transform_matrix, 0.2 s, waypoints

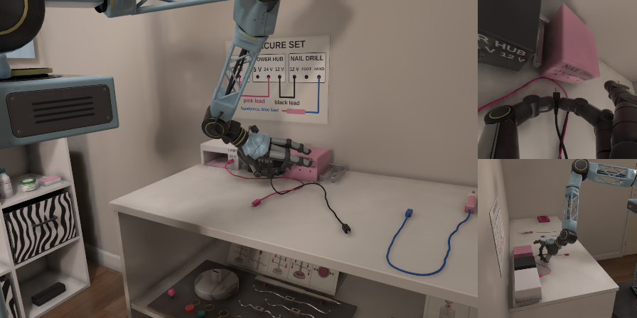R 824 50 44, 65 -38 -65, 13 -80 59, 6, tips 0 -17 157, 30 94 176, 0 12 159, -30 101 174. Base. Camera -128 -655 420, 70 66 -27, 68 -73 -4
matrix: 0.746 0.128 0.654 0.824 0.470 -0.797 -0.380 0.050 0.472 0.591 -0.654 0.044; gripper: 0.006; thumb: 0.000 -0.017 0.157; index: 0.030 0.094 0.176; middle: 0.000 0.012 0.159; ring: -0.030 0.101 0.174
base: 0.000 0.000 0.000

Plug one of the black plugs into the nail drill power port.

matrix: 0.746 0.124 0.654 0.835 0.464 -0.802 -0.376 0.052 0.478 0.584 -0.656 0.040; gripper: 0.000; thumb: 0.000 -0.002 0.148; middle: 0.000 -0.011 0.144; ring: -0.030 0.100 0.174
